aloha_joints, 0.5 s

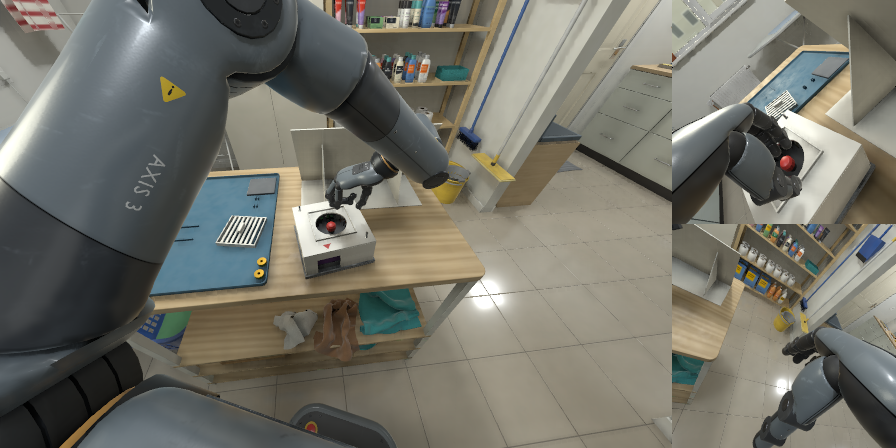R joints 7 81 52 103 -94 112 -172, 381 -419 371, 1 0 -100, 100 1 1, 96, tips 17 -13 122, 29 106 123, 6 107 125, -18 107 121. L joints 133 20 -132 88 130 -86 157, 565 101 142, 3 9 -100, 15 -99 -8, 37, tips 17 -20 123, 26 -73 125, 6 -74 125, -13 -40 67. Torso joints 595. Base. Head 15 45. Camera 129 20 512, 68 18 -71, 25 -97 0
[2.325, 0.357, -2.305, 1.543, 2.275, -1.508, 2.735, 0.39, 0.017, -0.020, 0.123, 0.026, -0.073, 0.125, 0.006, -0.074, 0.125, -0.013, -0.040, 0.067, 0.118, 1.412, 0.902, 1.806, -1.644, 1.947, -3.005, 1.00, 0.017, -0.013, 0.122, 0.029, 0.106, 0.123, 0.006, 0.107, 0.125, -0.018, 0.107, 0.121, 0.595, 0.000, 0.000, 0.000, 0.254, 0.790]

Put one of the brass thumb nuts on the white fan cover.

[2.445, 0.473, -2.365, 1.841, 2.052, -1.275, 2.549, 0.31, 0.017, -0.021, 0.124, 0.026, -0.072, 0.126, 0.006, -0.072, 0.125, -0.013, -0.040, 0.067, 0.118, 1.412, 0.903, 1.806, -1.644, 1.948, -3.005, 1.00, 0.017, -0.013, 0.122, 0.029, 0.106, 0.124, 0.006, 0.107, 0.125, -0.018, 0.107, 0.121, 0.595, 0.000, 0.000, 0.000, 0.255, 0.790]
